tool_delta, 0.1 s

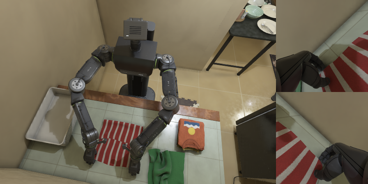R -249 1036 78, 0 100 0, -19 0 -98, 27, tips 12 19 104, 18 59 105, 3 58 105, -10 58 102, -23 61 92. L -12 1036 25, 0 100 1, 18 -1 98, 26, tips 12 -20 105, 18 -58 105, 3 -58 105, -11 -58 102, -23 -59 91. Base. Camera 1909, 2 89 46, 100 -2 0

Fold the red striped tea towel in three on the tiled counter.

R499498504501500500493t500504500i500496500m500495500r500495500l500495500 L500502503499500500490t500494500i500505500m500505500r500505500l500505500 B500500500
